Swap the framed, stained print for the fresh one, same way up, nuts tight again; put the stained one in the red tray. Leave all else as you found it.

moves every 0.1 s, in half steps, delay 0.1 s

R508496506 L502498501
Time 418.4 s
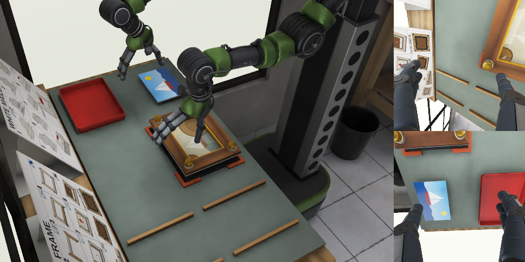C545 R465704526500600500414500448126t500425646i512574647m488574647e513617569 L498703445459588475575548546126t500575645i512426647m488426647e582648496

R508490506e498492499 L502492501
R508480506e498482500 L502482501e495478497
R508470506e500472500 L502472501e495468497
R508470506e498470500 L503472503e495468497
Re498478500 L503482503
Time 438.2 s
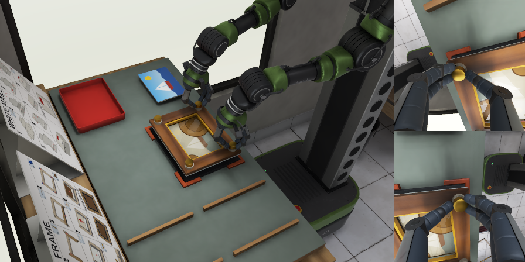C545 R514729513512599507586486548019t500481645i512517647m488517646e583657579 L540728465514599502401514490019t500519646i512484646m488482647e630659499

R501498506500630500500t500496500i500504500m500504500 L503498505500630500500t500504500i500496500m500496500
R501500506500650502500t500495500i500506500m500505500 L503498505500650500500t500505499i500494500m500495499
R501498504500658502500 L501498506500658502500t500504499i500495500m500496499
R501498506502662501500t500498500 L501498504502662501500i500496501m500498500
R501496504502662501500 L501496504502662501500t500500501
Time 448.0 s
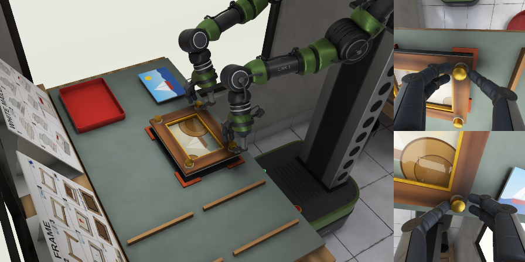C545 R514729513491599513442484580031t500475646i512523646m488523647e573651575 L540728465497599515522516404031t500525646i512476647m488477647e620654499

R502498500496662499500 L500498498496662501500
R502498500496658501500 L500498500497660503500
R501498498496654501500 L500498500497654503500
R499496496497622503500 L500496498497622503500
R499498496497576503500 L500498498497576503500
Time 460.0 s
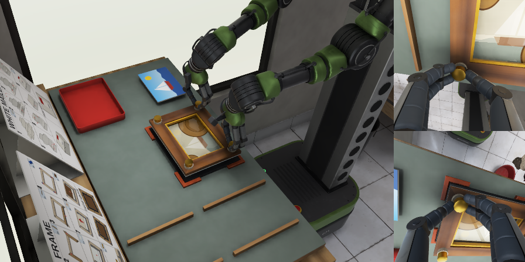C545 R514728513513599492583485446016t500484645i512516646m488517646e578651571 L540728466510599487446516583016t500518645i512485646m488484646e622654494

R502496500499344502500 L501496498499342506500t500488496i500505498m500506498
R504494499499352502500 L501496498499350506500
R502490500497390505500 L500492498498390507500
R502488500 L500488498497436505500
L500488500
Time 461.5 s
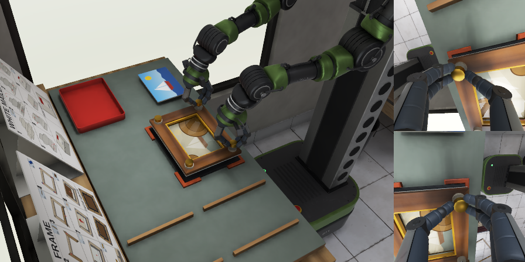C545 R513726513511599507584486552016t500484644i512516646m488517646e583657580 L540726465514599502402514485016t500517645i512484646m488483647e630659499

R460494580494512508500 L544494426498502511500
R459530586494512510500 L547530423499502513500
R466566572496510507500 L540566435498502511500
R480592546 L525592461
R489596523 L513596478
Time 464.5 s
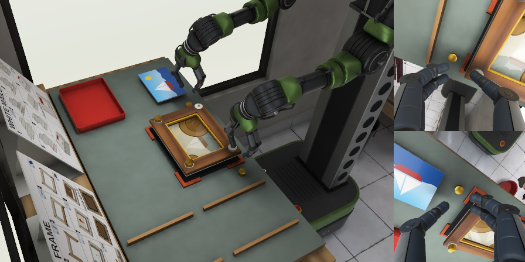C545 R505723530503599490582492444035t500473645i512526646m488526647e583658583 L544724458500599489443509582036t500527645i512474646m488474647e630658492

R497494513479642505500 L486494536482642511500
R499494513476642504500 L486494536480642509500
R497494511474640502500 L486492536477642506500
R499494513471640499500 L486494536474642504500
R499494513468640495500 L486494536472642503500
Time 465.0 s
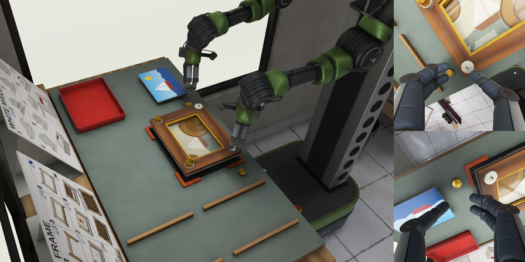C545 R504723531487597479511480403035t500473645i512526646m488526647e580657581 L541723464482597484526521594036t500527645i512474646m488474647e625656493

R499492513468638493500 L486492536471642501500
R499494513467638490500 L486492536470640497500
R501494512468638485500 L486492536470640495500
R500494510471638480500 L486494534471640491500
R498492511474638478500 L486494534472642488500
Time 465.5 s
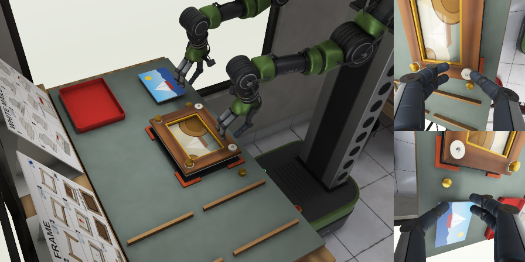C545 R503722533470593478428463442035t500473645i512526646m488526647e578657585 L538722470468594490590534527036t500527645i512474646m488474647e622655498

R498492509477638473500 L485494532475642483500
R498492509481640472500 L485492532477642481500
R498492509485640471500 L487492532481642480500
R498492509489640470500 L487492532483642480500
R500492508491640471500 L485492532485642481500
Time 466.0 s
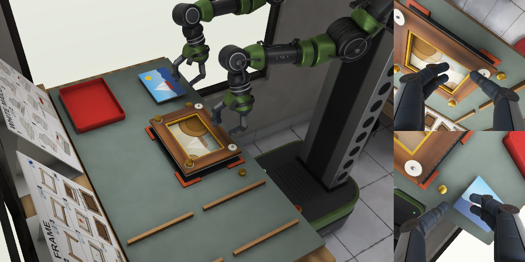C545 R502721535472596494408476532035t500473645i512526646m488526647e576657588 L534721477475597504573522435036t500527645i512474646m488474647e620655504

R499492506494642475500 L485492530487642481500
R499492506497642478500 L485492530491642482500
R497492505499642480500 L485492530494642483500
R498494507500642484500 L485494530495644487500
R498494507501642485500 L483494531498644490500
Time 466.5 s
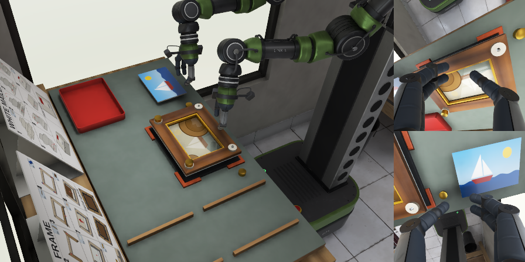C545 R501720537491599510473488595035t500473645i512526646m488526647e577658590 L531720484497599513488512401036t500527645i512474646m488474647e620655507

R499492506500640490500 L485492530498642492500
R499492504501636494500 L485492530499636496500
R499492502500614498500 L487492524498614499500
R500494502500588500500 L490494517498588500500
R500496500500554500500 L494496510500554502500
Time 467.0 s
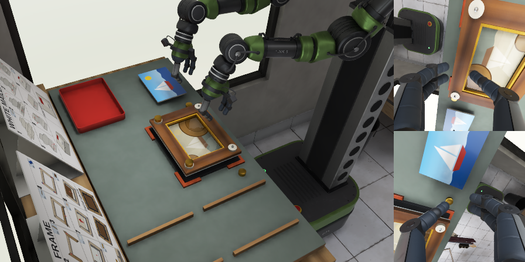C545 R501719538508599511557486581035t500473645i512526646m488526647e581660591 L528718490512599507416514448036t500527645i512474646m488474647e622656508

R500498500500528500500 L499498504500528502500
hold
L502498501500504500500
hold
L502498501
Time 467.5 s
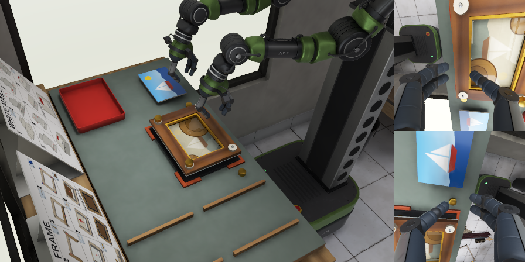C545 R500718538510599510571486570035t500473645i512526646m488526647e581660591 L527718490513599505408513464036t500527645i512474646m488474647e622656507

hold
B506504500
B516511500
B527518501
B535524502
B541529502
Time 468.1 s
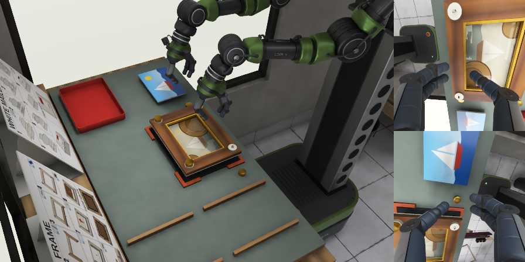C545 R498718533510599509570487570035t500473645i512526646m488526647e578660584 L524717485512599504408513464036t500527645i512474646m488474647e618656500

B545532501
B546532501
B543530502
B538526502
B530520501
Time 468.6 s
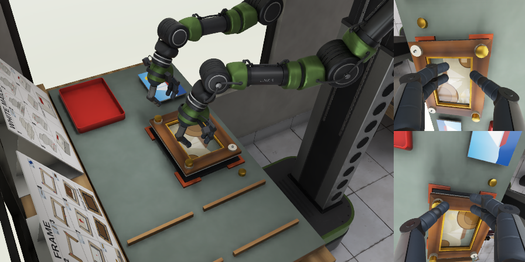C545 R484719503510599510570486570035t500473645i512526646m488526647e565660557 L511719456513599505408514464036t500527645i512474646m488474647e606656474

B520514500
R504496507 B510507500
hold
hold
hold
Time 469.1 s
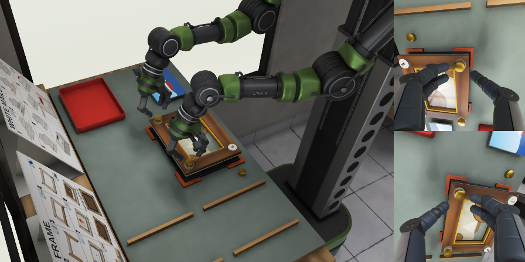C545 R479718493510599510570486570035t500473645i512526646m488526647e560660547 L506719445513599505408514463036t500527645i512474646m488474647e601657464

hold
hold
hold
hold
hold
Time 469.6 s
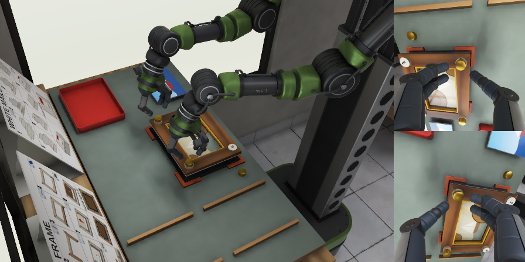C545 R479719493510599510570486570035t500473645i512526646m488526647e559660547 L506718446513599505408514463036t500527645i512474646m488474647e601656464

hold
hold
hold
hold
hold
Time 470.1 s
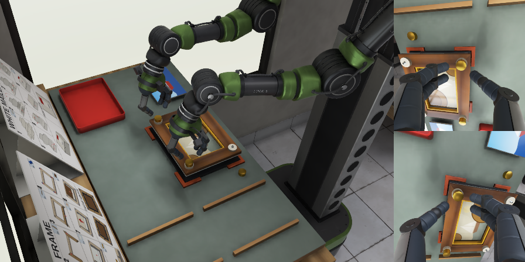C545 R479718494510599510570486570035t500473645i512526646m488526647e560660547 L506718446513599505408514463036t500527645i512474646m488474647e601656464

R502514500t500501500 L502514500t500499500m500501500
R504528501t500504499i500498500m500497499 L502528501t500496499i500503499m500504499
R504544501t500502500m500497500 L502546501t500498500i500502500m500503500
R504552501t500503500i500498500m500497500 L502552501t500497499i500503500m500503499
R502546500t500500501m500499500 L502546500t500500501i500501500m500501500
